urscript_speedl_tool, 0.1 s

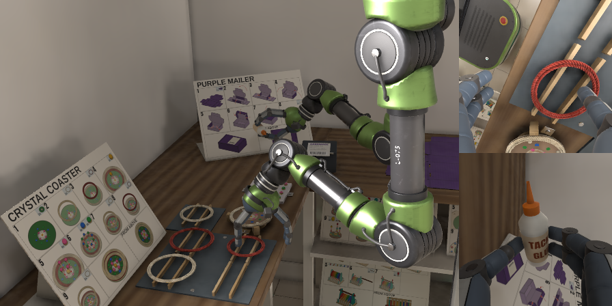R 74 614 1726, -98 21 1, -21 -98 -5, 26, tips 0 -22 145, 12 21 146, -12 22 147. L 48 724 1193, 1 100 0, -100 1 -7, 108, tips 0 63 146, 12 -62 147, -12 -62 147. Base. Camera 1546, -2 38 93, 100 5 0

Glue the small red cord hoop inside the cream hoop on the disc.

speedl(in_tool([0.000, 0.000, 0.000, 0.00, 0.00, 0.00]), a=5) # right
rq_move(232) # right
set_thumb([0.000, 0.000, 0.000]) # right
set_index([0.000, 0.000, 0.000]) # right
set_middle([0.000, 0.000, 0.000]) # right
speedl(in_tool([-0.031, 0.092, 0.002, 0.00, 0.00, 0.00]), a=5) # left
rq_move(37) # left
set_thumb([0.000, 0.000, 0.000]) # left
set_index([0.000, 0.000, 0.000]) # left
set_middle([0.000, 0.000, 0.000]) # left
set_base([0.000, 0.000, 0.00])
